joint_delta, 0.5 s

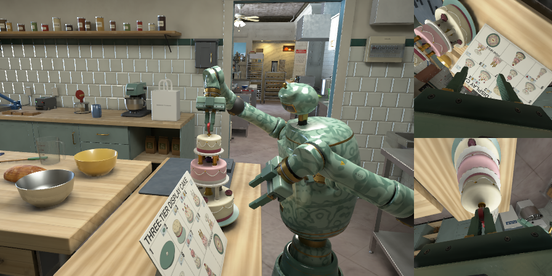R joints 126 -1 -69 60 148 -118 31, 490 101 386, 7 40 -91, -99 17 0, 7. L joints 107 116 -67 123 148 -86 40, 358 433 271, 59 -42 -69, 9 88 -46, 65. Torso joints 260. Base. Camera 488 1198 637, 1 -97 -26, -100 -1 1

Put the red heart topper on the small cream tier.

R492505498516491510504514 L500500500500500500500499 B500500500
